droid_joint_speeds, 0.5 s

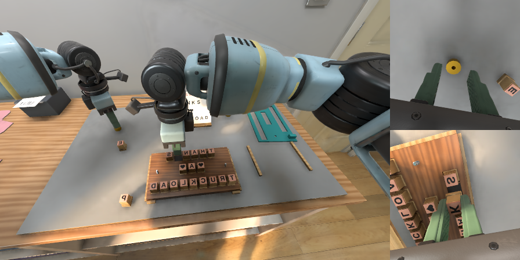R joints 130 6 -89 93 97 -91 -9, 455 49 900, 0 0 -100, 99 10 0, 17. L joints 139 43 -110 85 -77 83 -15, 586 285 877, -1 0 -100, -81 -58 1, 37. Torso joints 322. Base. Head 0 47. Camera 221 0 1222, 68 0 -73, 0 -100 0

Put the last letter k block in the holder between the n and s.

[-0.06, 0.00, -0.09, 0.01, -0.07, 0.10, -0.01, 1.00, 0.00, 0.00, 0.00, 0.00, 0.00, 0.00, 0.00, 0.66, 0.001, 0.000, 0.000, 0.000, 0.00, 0.00]
